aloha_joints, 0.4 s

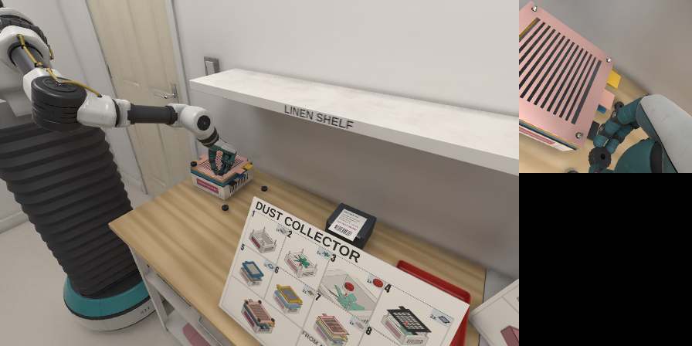R joints -19 74 94 70 -45 1, 366 -563 150, -18 -4 -98, 98 6 -18, 17, tips 15 32 124, 24 63 125, 7 64 125, -10 43 56, -22 42 51. Torso joints 450. Base. Camera -52 -1222 647, 56 61 -55, 73 -68 -1
[-0.331, 1.284, 1.632, 1.223, -0.790, 0.013, 0.17, 0.015, 0.032, 0.124, 0.024, 0.063, 0.125, 0.007, 0.064, 0.125, -0.010, 0.043, 0.056, -0.022, 0.042, 0.051, 0.450, 0.000, 0.000, 0.000]

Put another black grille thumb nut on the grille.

[-0.020, 1.118, 1.393, 1.537, -1.077, -0.844, 0.02, 0.017, 0.049, 0.118, 0.022, 0.054, 0.122, 0.006, 0.055, 0.121, -0.011, 0.043, 0.056, -0.021, 0.041, 0.051, 0.450, 0.000, 0.000, 0.000]
